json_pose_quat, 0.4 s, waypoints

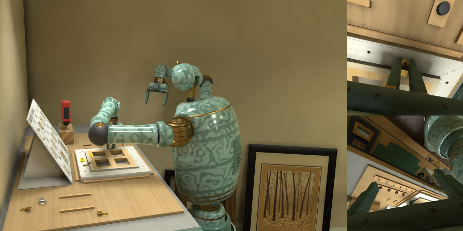R 450 -332 1082, 0 39 -92, -100 0 0, 110. L 485 139 926, 0 0 -100, -76 -65 0, 15. Base. Camera -301 1479 1450, 32 -92 -22, -94 -34 5
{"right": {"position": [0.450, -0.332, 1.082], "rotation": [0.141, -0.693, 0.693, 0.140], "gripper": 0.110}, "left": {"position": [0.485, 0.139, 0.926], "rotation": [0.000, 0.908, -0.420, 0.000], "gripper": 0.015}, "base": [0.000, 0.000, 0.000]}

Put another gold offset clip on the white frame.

{"right": {"position": [0.451, -0.331, 1.082]}, "left": {"position": [0.485, 0.139, 0.924], "rotation": [0.001, 0.909, -0.417, -0.002], "gripper": 0.030}}
